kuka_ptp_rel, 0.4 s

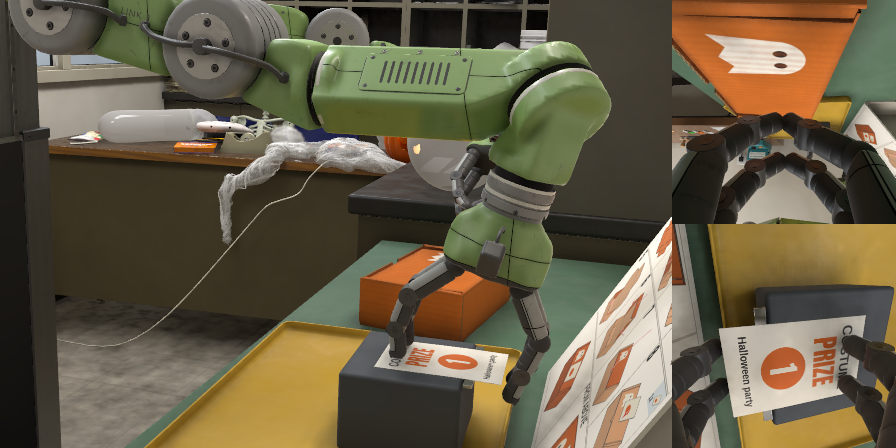R joints 6 45 20 25 48 -133 -135, 609 -257 82, -26 1 -97, -97 3 26, 92, tips 18 -54 147, 18 54 146, -18 54 147, -18 -54 147. L joints 15 39 32 12 100 -143 -148, 583 166 138, -24 -73 -64, 96 -28 -4, 0, tips 19 5 146, 18 -8 146, -18 -5 146, -18 8 146. Torso joints 709. Base. Camera 669 -995 369, -23 95 -22, 97 24 3

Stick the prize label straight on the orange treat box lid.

R: PTP_REL {A1 0.04, A2 -5.46, A3 6.44, A4 1.14, A5 2.69, A6 -3.88, A7 2.63}
R: GRIP(92.6)
L: PTP_REL {A1 0.00, A2 0.14, A3 -0.21, A4 0.03, A5 -0.05, A6 0.05, A7 -0.06}
L: SET_thumb({thumb_x 0.0, thumb_y 1.0, thumb_z 0.0})
